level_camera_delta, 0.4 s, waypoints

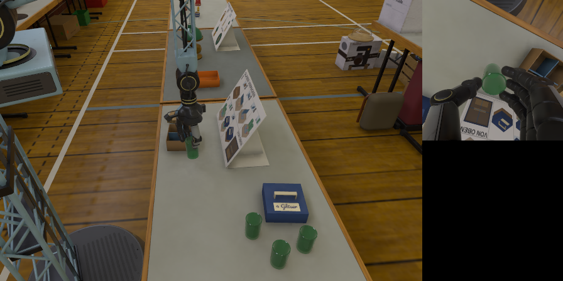R -90 751 962, 0 100 0, -42 0 91, 48, tips 0 -34 175, 30 26 176, 0 38 179, -30 27 176. Base. Camera 893, -1 62 79, 100 1 0

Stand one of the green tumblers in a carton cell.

R476481627500461501485t500508498i500500500m500486497r500500500 B500500500
